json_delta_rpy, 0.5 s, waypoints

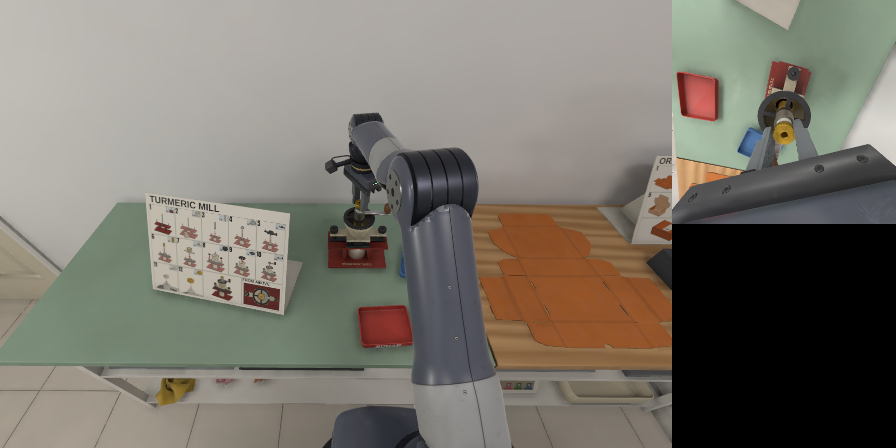R 645 161 234, 0 0 -100, 80 60 0, 28. Base. Camera 22 163 780, 70 7 -71, 11 -99 0

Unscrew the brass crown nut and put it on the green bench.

{"arm": {"position": {"x": 1.7, "y": -0.5, "z": 3.0}, "rotation": {"roll": -0.4, "pitch": -0.6, "yaw": 53.3}, "grip": 0.13}, "base": {"forward": 0.1, "left": 0.1, "turn_left": 0.0}}
